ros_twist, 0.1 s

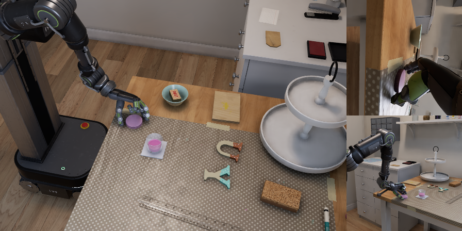R 479 -199 16, 36 -63 -69, 89 45 6, 75, tips 16 4 113, 25 95 111, 7 96 114, -12 46 64, -26 44 58. Camera 775 -1002 953, -13 67 -73, 98 21 2

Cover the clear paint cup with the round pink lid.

twist: {linear: {x: 0.000, y: 0.000, z: 0.000}, angular: {x: 0.00, y: 0.00, z: 0.00}}
gripper: {position: 0.073}
thumb: {thumb_x: -0.001, thumb_y: 0.025, thumb_z: 0.000}
index: {index_x: 0.000, index_y: -0.026, index_z: 0.004}
middle: {middle_x: 0.000, middle_y: -0.026, middle_z: 0.000}
ring: {ring_x: 0.000, ring_y: 0.000, ring_z: 0.000}
little: {little_x: 0.000, little_y: 0.000, little_z: 0.000}
